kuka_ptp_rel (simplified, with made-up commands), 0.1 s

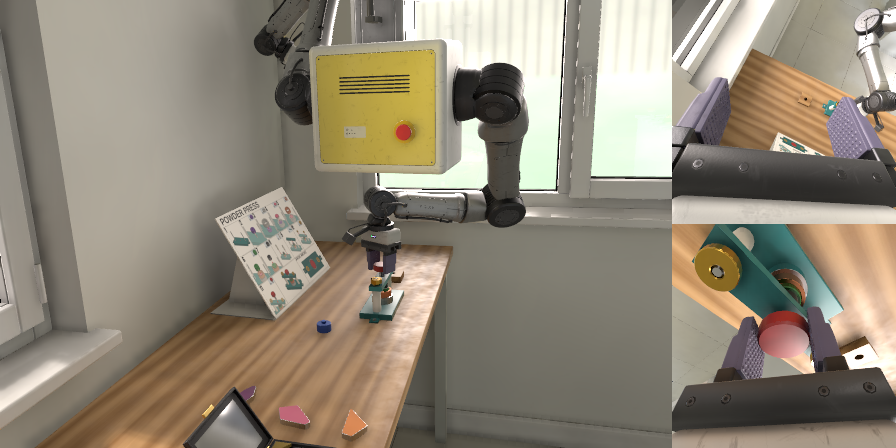R joints 41 2 -110 120 -142 99 -34, 116 64 114, 0 0 -100, 40 92 -1, 43. L joints 150 -5 125 113 -111 -100 37, 419 360 615, 33 -75 -57, -91 -40 0, 94. Torso joints 535. Base. Camera -1312 -434 620, 89 39 -25, 39 -92 -4

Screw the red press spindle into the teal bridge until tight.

R: PTP_REL {A1 0.15, A2 0.16, A3 0.03, A4 0.19, A5 0.08, A6 -0.08, A7 12.16}
R: GRIP(33.5)
L: PTP_REL {A1 0.04, A2 -0.03, A3 -0.01, A4 -0.06, A5 0.01, A6 -0.05, A7 0.10}
